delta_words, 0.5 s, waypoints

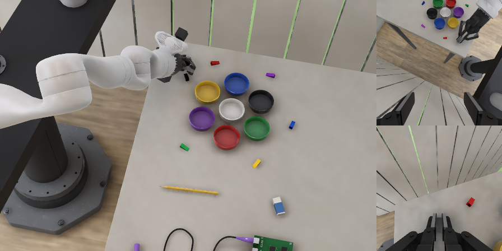R 8 1445 1036, 37 71 59, 85 0 -53, 9. L 79 1198 1298, 4 96 -27, -97 -3 -25, 85. Camera 1472, 1 87 49, 100 -2 0

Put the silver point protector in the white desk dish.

R right 2 up 14 near 4 tipaway 0 close 9
